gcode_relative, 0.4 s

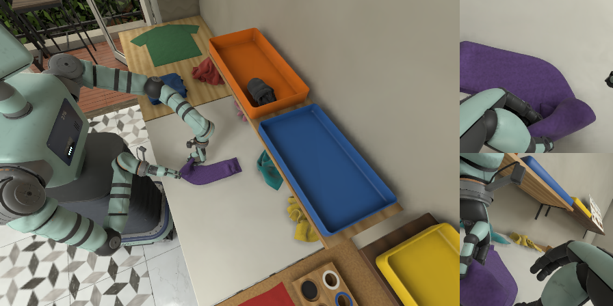R 399 -52 851, 62 11 -78, 70 -52 49, 42, tips 12 12 104, 18 67 105, 3 67 105. L 460 17 816, -76 -1 -65, -59 43 68, 7, tips 12 -28 105, 18 -47 105, 3 -48 105. Base. Camera 586 -464 1696, 6 50 -86, 100 -10 1

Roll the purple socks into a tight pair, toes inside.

T1 G91 G1 X-0.7 Y0.6 Z0.3 A-0.4 B-0.1 C0.0 S41.9
T2 G91 G1 X3.0 Y-1.8 Z0.2 A8.2 B11.3 C0.9 S4.5
